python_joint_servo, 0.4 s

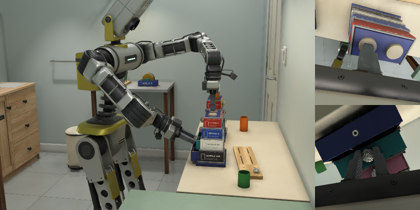R joints 59 24 -114 119 -16 -81 -62, 391 0 83, 83 28 -48, -17 95 26, 22. L joints 102 17 -105 87 102 -79 77, 466 39 217, 1 -1 -100, 19 -98 1, 0. Torso joints 465. Base. Camera 813 -1464 577, -36 91 -22, 93 37 -2
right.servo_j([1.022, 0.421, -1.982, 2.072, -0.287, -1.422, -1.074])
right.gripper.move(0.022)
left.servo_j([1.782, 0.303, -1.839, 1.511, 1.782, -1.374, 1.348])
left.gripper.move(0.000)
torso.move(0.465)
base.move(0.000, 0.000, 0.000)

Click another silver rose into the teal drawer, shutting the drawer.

right.servo_j([1.036, 0.418, -1.967, 2.044, -0.262, -1.388, -1.078])
right.gripper.move(0.000)
left.servo_j([1.765, 0.301, -1.853, 1.509, 1.770, -1.361, 1.347])
torso.move(0.464)
